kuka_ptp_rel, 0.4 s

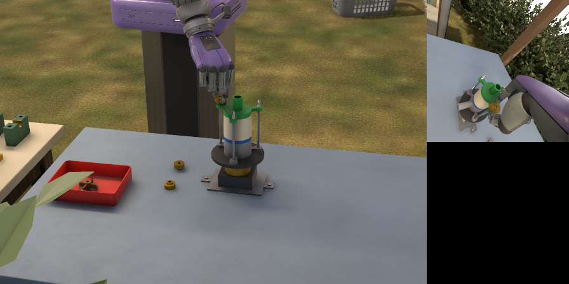R joints -32 90 25 11 -55 -19, 545 359 1001, 0 0 -100, 68 73 0, 3, tips 16 32 122, 15 65 122, 6 34 80, -8 29 73, -17 31 63. Torso joints 702. Base. Camera 1735 777 1561, -83 -30 -47, -33 94 -2

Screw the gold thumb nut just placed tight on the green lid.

PTP_REL {A1 -6.01, A2 0.02, A3 -5.0, A4 -24.15, A5 -0.90, A6 40.72}
GRIP(0.0)
SET_middle({middle_x 0.1, middle_y -1.1, middle_z -4.1})
SET_ring({ring_x 0.2, ring_y -1.0, ring_z -3.8})
SET_little({little_x 0.6, little_y -0.2, little_z -3.6})
